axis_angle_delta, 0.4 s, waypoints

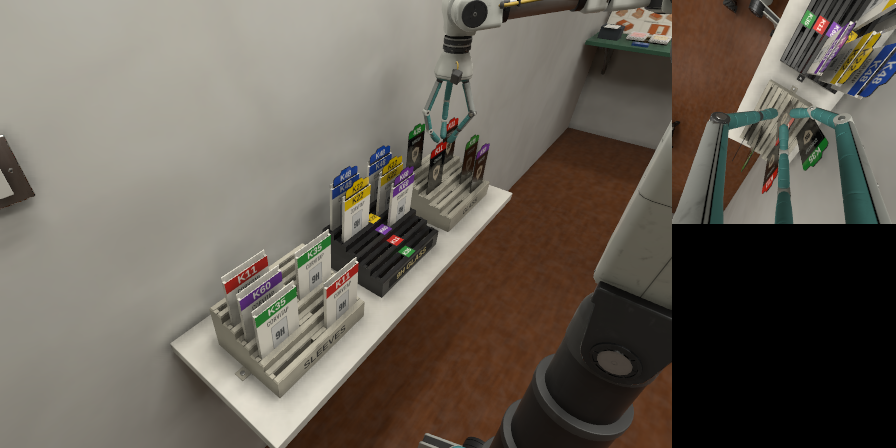R 462 -438 262, -3 0 -100, 100 1 -3, 21, tips 0 -17 199, 14 9 199, -15 8 200. Base. Camera 65 448 698, 51 -61 -60, -76 -65 0

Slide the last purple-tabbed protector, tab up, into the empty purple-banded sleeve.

position: -3.5 -16.7 -3.5; rotation: -0.27 0.84 -0.47 1.0; gripper: 2.2; thumb: 0.0 0.0 0.0; index: 0.0 0.0 0.0; middle: 0.0 0.0 0.0
base: 0.0 0.0 0.0
